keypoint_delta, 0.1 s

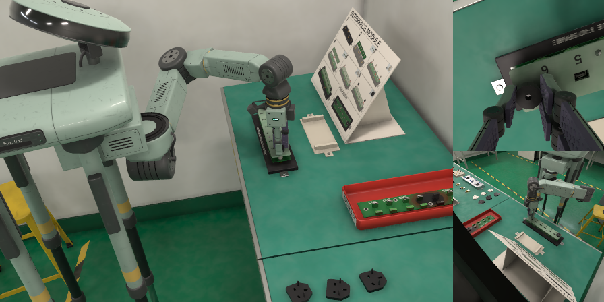R 60 865 1172, 0 100 0, 22 0 98, 25. Base. Camera 939, -7 59 80, 99 11 0

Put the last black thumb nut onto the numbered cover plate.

R501501499496500487502500513 B500500500
